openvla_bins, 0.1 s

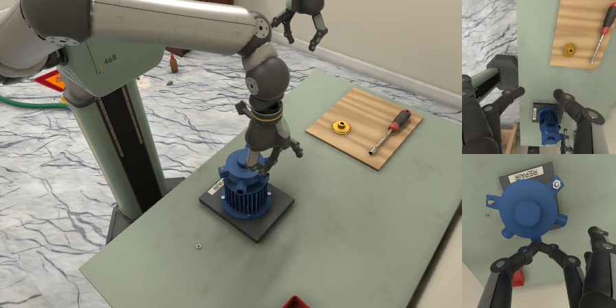R 77 29 762, 6 69 72, 77 -49 41, 0, tips 0 -9 143, 23 85 142, 0 4 145, -23 85 142. L 189 -301 916, 5 69 72, 75 46 -48, 47, tips 0 33 145, 23 -103 129, 0 -32 146, -23 -103 129. Base. Camera 761, -5 -68 -73

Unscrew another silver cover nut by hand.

127 128 128 124 98 98 0 128 128 128 128 124 129 128 128 128 128 128 128 128 128 128 128 128 128 97 128 128 128 128 128 128 128 128 128 128 128 128 128 128 128
